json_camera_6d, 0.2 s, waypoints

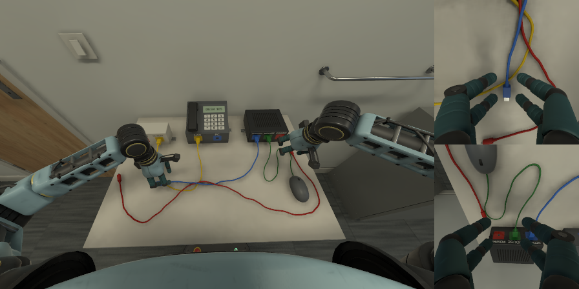R 268 13 529, 3 29 96, -100 4 2, 44, tips 19 -30 131, 19 30 131, -19 30 131, -19 -30 131. L -201 122 546, 5 59 80, 16 79 -59, 28, tips 19 22 131, 19 -22 131, -19 -22 131, -19 22 131. Base. Head -2 53. Camera 571, 0 -60 -80
{"right": {"position": [0.268, 0.013, 0.529], "rotation": [0.036, 0.955, -0.293, -0.999, 0.043, 0.018], "gripper": 0.044, "thumb": [0.019, -0.030, 0.131], "index": [0.019, 0.030, 0.131], "middle": [-0.019, 0.030, 0.131], "ring": [-0.019, -0.030, 0.131]}, "left": {"position": [-0.201, 0.122, 0.546], "rotation": [0.987, -0.155, 0.051, 0.155, 0.789, -0.594], "gripper": 0.028, "thumb": [0.019, 0.022, 0.131], "index": [0.019, -0.022, 0.131], "middle": [-0.019, -0.022, 0.131], "ring": [-0.019, 0.022, 0.131]}, "base": [0.000, 0.000, 0.000], "head": [-0.030, 0.925]}

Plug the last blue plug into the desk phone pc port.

{"right": {"position": [0.268, 0.013, 0.529], "rotation": [0.035, 0.955, -0.295, -0.999, 0.042, 0.017], "gripper": 0.043, "thumb": [0.019, -0.030, 0.131], "index": [0.019, 0.029, 0.131], "middle": [-0.019, 0.030, 0.131], "ring": [-0.019, -0.030, 0.131]}, "left": {"position": [-0.217, 0.144, 0.567], "rotation": [0.987, -0.153, 0.051, 0.153, 0.788, -0.596], "gripper": 0.028, "thumb": [0.019, 0.023, 0.131], "index": [0.019, -0.023, 0.131], "middle": [-0.019, -0.022, 0.131], "ring": [-0.019, 0.022, 0.131]}, "base": [0.000, 0.000, 0.000], "head": [-0.032, 0.923]}
